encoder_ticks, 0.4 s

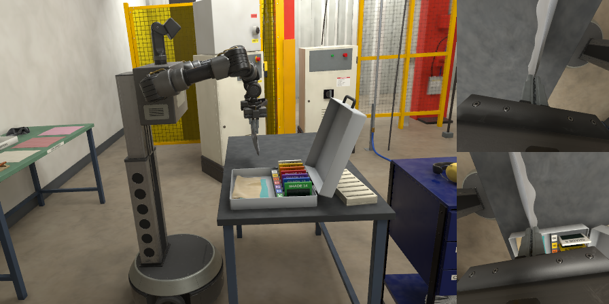R joints 105 7 -111 96 -70 13 84, 509 -63 211, 0 0 -100, 100 9 0, 2. L joints 106 19 -111 108 -71 10 93, 491 142 211, 0 0 -100, -100 -9 0, 2. Torso joints 792. Base. Camera 482 -1773 662, -7 95 -31, 100 5 -6
3246,2130,789,3146,1253,2196,3001,2,3252,2268,788,3277,1239,2158,3103,2,792,0,0,2048

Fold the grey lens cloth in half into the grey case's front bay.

3247,2130,789,3148,1252,2196,3005,1,3252,2269,788,3281,1239,2156,3104,2,792,19,-2,1896
